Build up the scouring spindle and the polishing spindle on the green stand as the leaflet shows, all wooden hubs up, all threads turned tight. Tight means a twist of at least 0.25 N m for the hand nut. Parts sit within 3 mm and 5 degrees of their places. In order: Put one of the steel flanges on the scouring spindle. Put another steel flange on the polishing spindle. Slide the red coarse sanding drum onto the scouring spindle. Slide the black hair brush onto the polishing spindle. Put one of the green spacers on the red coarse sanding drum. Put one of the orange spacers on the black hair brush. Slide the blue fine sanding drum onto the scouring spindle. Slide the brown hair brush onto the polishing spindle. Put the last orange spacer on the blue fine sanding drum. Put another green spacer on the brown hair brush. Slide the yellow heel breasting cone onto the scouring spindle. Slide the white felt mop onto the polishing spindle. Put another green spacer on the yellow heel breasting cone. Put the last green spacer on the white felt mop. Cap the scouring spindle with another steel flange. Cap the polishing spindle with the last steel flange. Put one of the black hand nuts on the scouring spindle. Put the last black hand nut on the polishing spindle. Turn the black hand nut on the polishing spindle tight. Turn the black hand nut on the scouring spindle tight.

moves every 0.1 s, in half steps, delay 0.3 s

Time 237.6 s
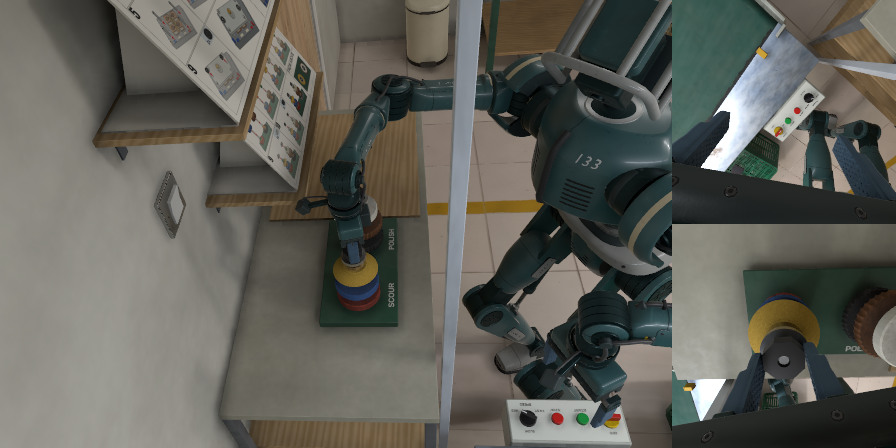C547 R477728442500600499487500599042e505682512 L564724355499600500463500593110e639669341

R500498500500458500500
R502500500500420500500
R502502500500404500500
R500500500500402500500
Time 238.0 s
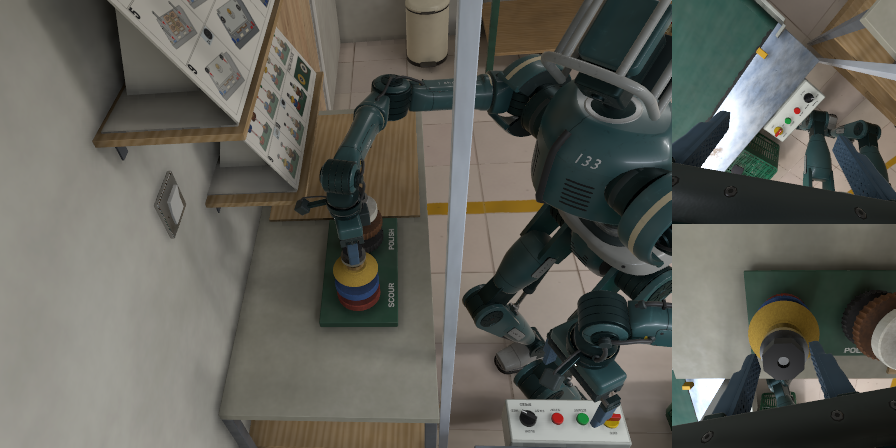C547 R477728442500600499481500598053e505682512 L564724355499600500463500593110e639669341

R500500500500402500500
R500500500500402500500
R500500500500402500500
R500500500500402500500
